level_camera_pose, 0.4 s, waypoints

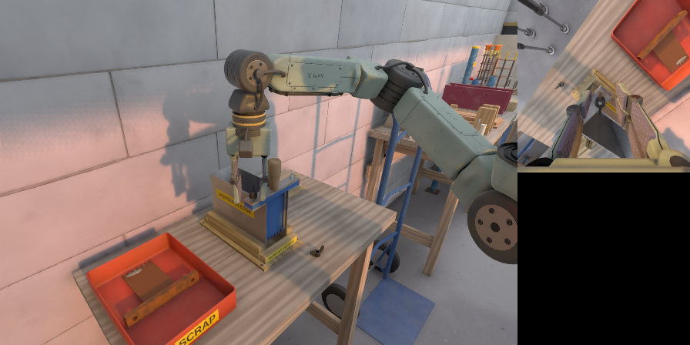R -20 318 544, 0 100 0, -100 0 5, 40. Base. Camera 527, 0 45 89, 100 0 0
R495580386500600500400500505040 B500500500

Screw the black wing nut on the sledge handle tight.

R485580385500600500400500497044
